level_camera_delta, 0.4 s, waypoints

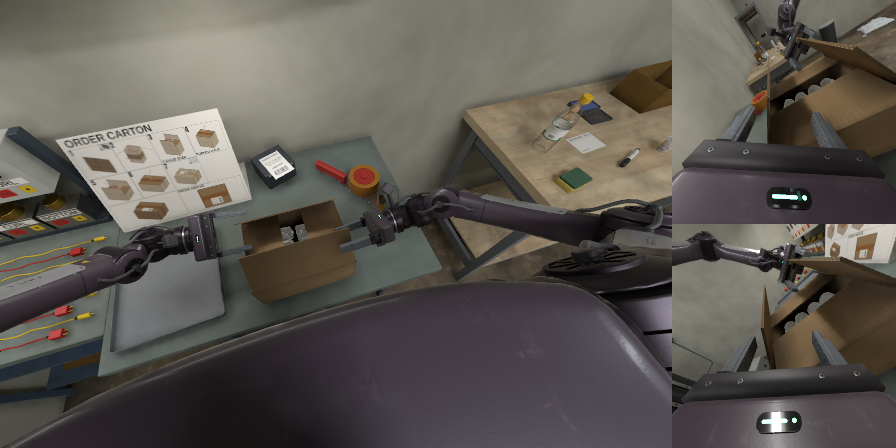R 17 556 273, -94 19 -28, -13 57 81, 80. L -236 555 297, 94 18 28, 13 57 -81, 80. Base. Head -17 60. Camera 715, 0 87 50, 100 0 0

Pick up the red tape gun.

R555491513510498503500 L446491486490498498500 B500500500
